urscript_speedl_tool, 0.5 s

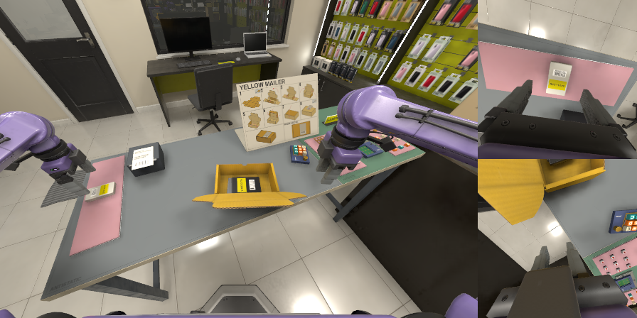R 252 367 294, 0 100 0, 4 0 100, 36. L -518 438 325, 0 100 0, -39 0 92, 94. Base. Head 0 46. Camera 531, 0 72 70, 100 0 0

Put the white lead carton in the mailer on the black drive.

speedl(in_tool([0.000, 0.000, 0.000, 0.00, 0.00, 0.00]), a=5) # right
rq_move(157) # right
speedl(in_tool([-0.005, 0.005, 0.062, 0.00, 0.00, 0.00]), a=5) # left
rq_move(7) # left
set_base([0.000, 0.000, 0.000])
set_head([0.00, 0.00])
